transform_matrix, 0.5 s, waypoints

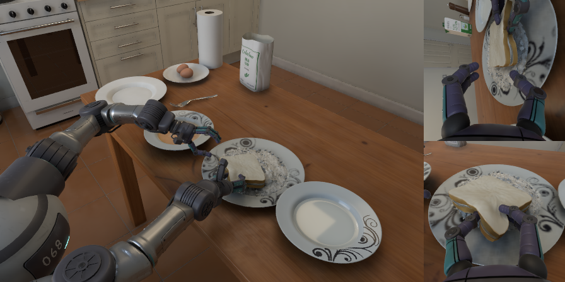R 430 252 50, 42 82 -39, 90 -43 8, 27, tips 0 -22 96, 8 11 95, -8 20 97. L 366 324 86, 90 -13 -42, -43 -11 -89, 40, tips 0 26 96, 8 -25 97, -8 -25 97. Camera 451 -275 559, -11 79 -60, 99 13 -2
right matrix: 0.103 0.902 0.420 0.430 0.385 -0.425 0.819 0.252 0.917 0.078 -0.391 0.050; gripper: 0.027; thumb: 0.000 -0.022 0.096; index: 0.008 0.011 0.095; middle: -0.008 0.020 0.097
left matrix: -0.066 -0.432 0.899 0.366 -0.985 -0.114 -0.127 0.324 0.158 -0.895 -0.418 0.086; gripper: 0.040; thumb: 0.000 0.026 0.096; index: 0.008 -0.025 0.097; middle: -0.008 -0.025 0.097

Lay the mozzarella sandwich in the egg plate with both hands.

right matrix: 0.163 0.891 0.424 0.427 0.351 -0.454 0.819 0.255 0.922 0.016 -0.386 0.081; gripper: 0.010; thumb: 0.000 -0.015 0.094; index: 0.008 0.009 0.094; middle: -0.008 0.008 0.095
left matrix: 0.007 -0.424 0.906 0.378 -0.987 -0.146 -0.061 0.314 0.158 -0.894 -0.420 0.077
